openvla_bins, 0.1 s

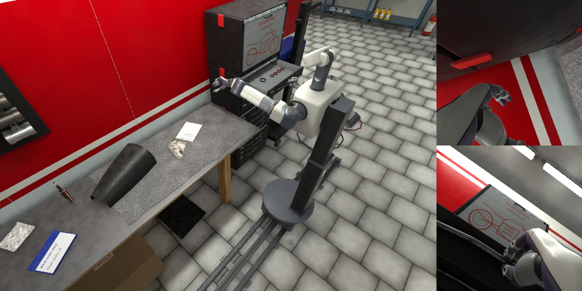R 567 -505 1805, -77 -25 59, -21 -77 -60, 0, tips 15 40 124, 23 53 124, 5 50 123, -10 43 56, -22 42 51. L -30 -458 1792, -89 35 30, 4 71 -70, 75, tips 15 -2 124, 24 -92 125, 6 -91 125, -10 -40 67, -21 -39 60. Base. Camera 1250, -4 -70 -71

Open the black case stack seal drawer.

129 129 128 128 128 128 0 127 119 131 130 133 130 128 130 128 128 128 128 128 128 128 128 128 128 128 128 128 197 128 128 128 128 128 128 128 128 128 128 128 128 128 128 128 128 128 128
